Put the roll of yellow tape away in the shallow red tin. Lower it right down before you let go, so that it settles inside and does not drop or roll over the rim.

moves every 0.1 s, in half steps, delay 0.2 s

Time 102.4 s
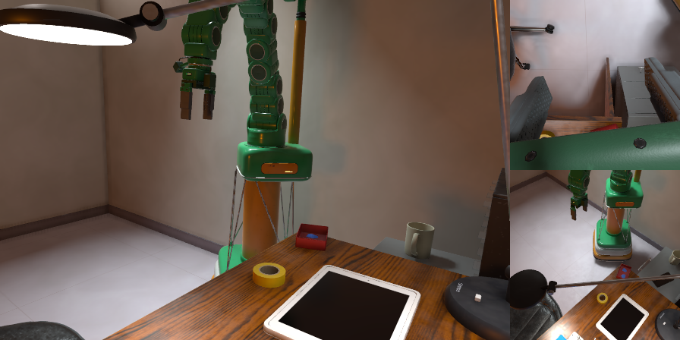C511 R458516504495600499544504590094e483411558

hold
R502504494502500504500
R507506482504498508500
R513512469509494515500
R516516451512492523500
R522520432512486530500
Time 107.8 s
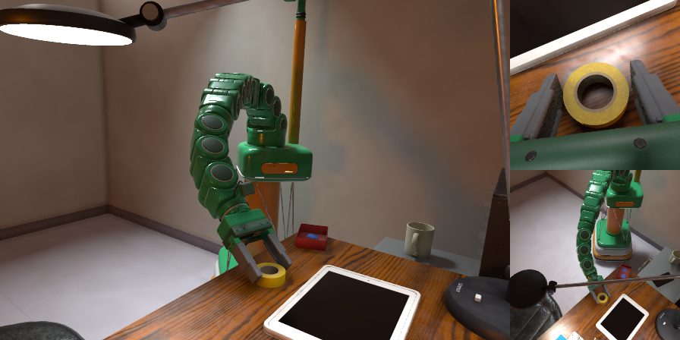C511 R512580405555557439425500433062e476504503

hold
R500500500500500500492
hold
hold
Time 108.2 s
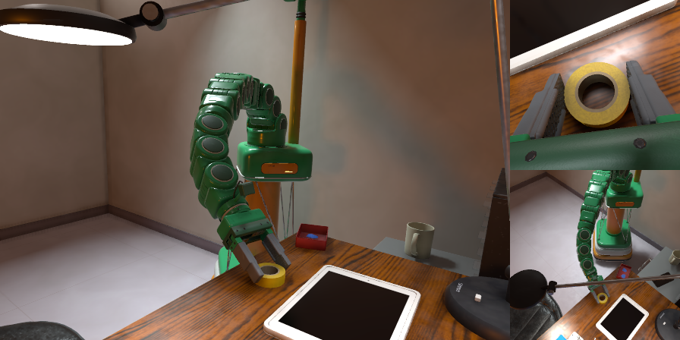C511 R512580405555557439425500433061e475504503

R502482504
R504464511502496501500
R513448531503484503500
R526440557503472505500
R534446579505466507500
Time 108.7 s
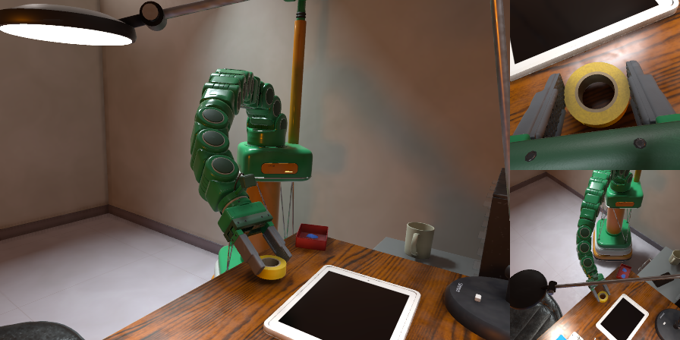C511 R513576407556558440427500432061e476500504

R539464594505462507500
R543482602505460507500
R544494604506460505500
R541504601505462507500
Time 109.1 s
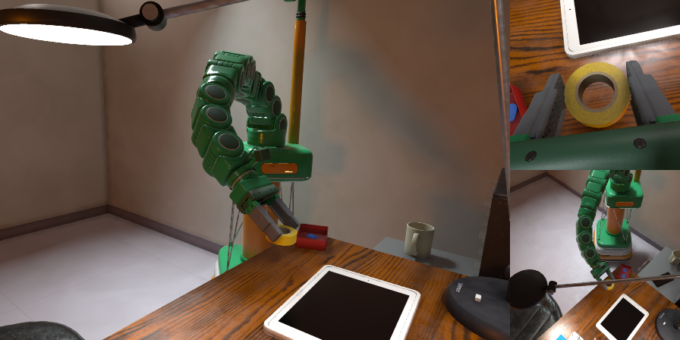C511 R521566424565562457446498416061e477485508

R538512596505464507500
R527514574506470505500
R518510548503480503500
R511506524502490501500
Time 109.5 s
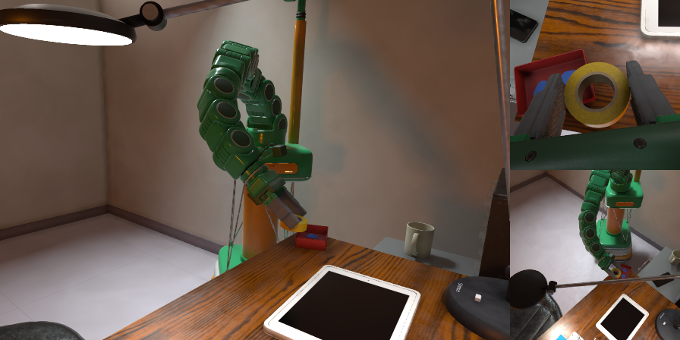C511 R529568445571566476469499405061e481478513

R504502508
hold
hold
hold
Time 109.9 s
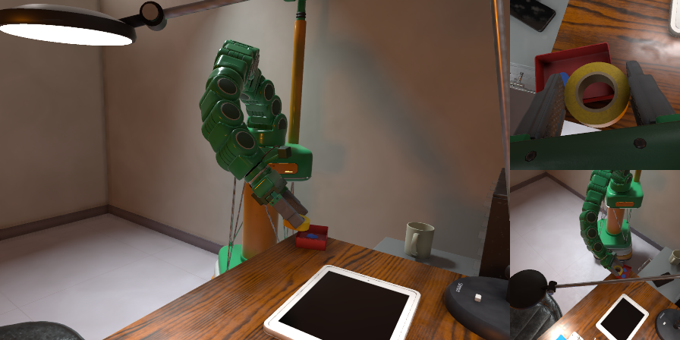C511 R531569450572567482476500403061e483478513

R514506511
R526514522500498500500
R534518525
R535518521500498500500
R531516513
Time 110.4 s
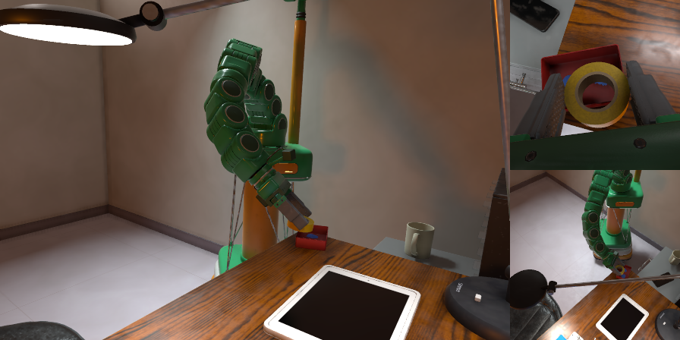C511 R534571453572567482476500403061e485478514

R525512505
R521506499
R518502497500500497500
R508502496498500490500
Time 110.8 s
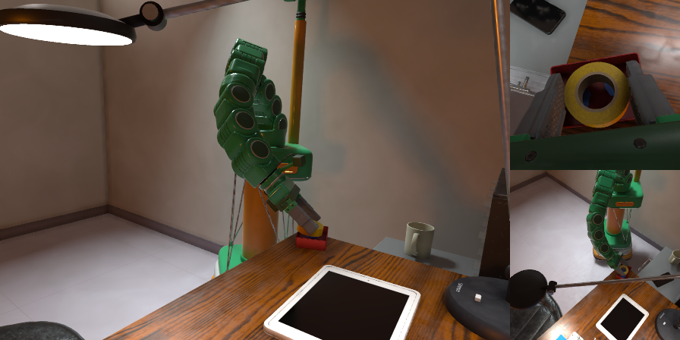C511 R540574455572567483477500403061e491479514

R498504499497500485500
R496508502495500483500
R497512500496500486500
R497516500
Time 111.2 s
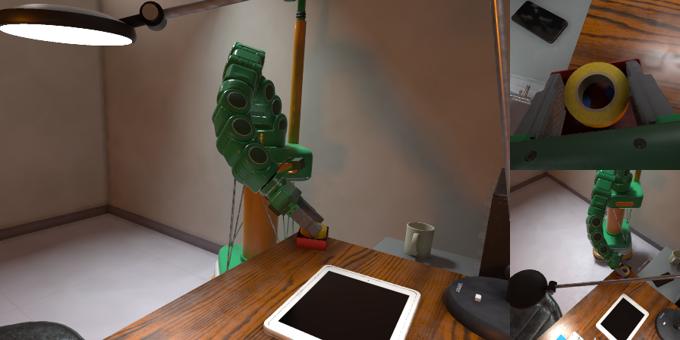C511 R542575455577561482477500403061e489483514

R499518502500500497500
R500514500
hold
R500504500
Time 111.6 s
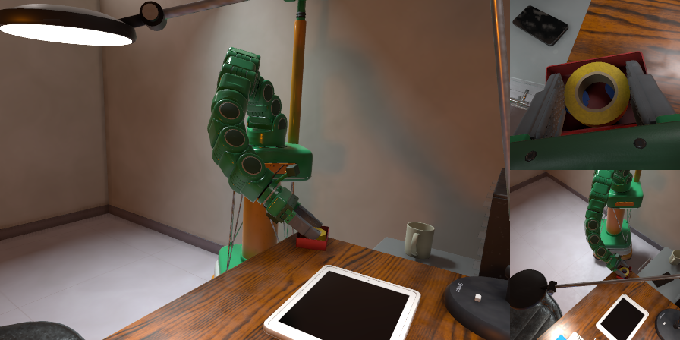C511 R542579455580557481477500403061e485488513

hold
hold
R500504500500500500510
R500504500500500500506
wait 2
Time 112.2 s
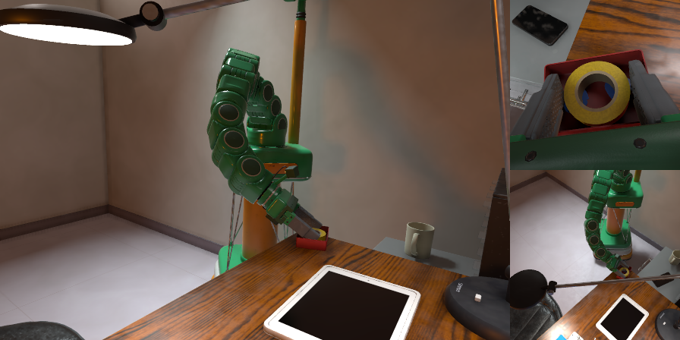C511 R541579455580557481477500403070e485489513

R500494500
R497480500
R492460501
R483440505
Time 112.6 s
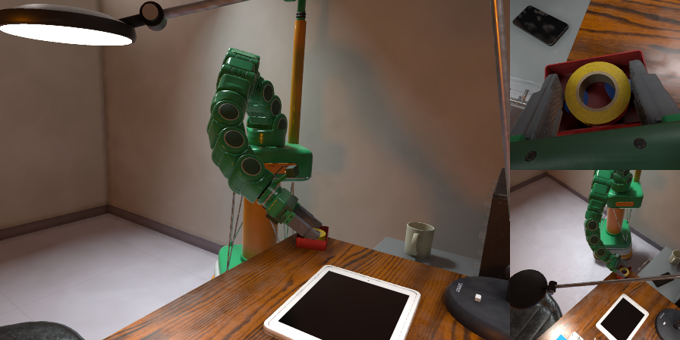C511 R541578455580557481477500403067e485489513

R472426508
R460420511
R460432511500498500527
R470454509
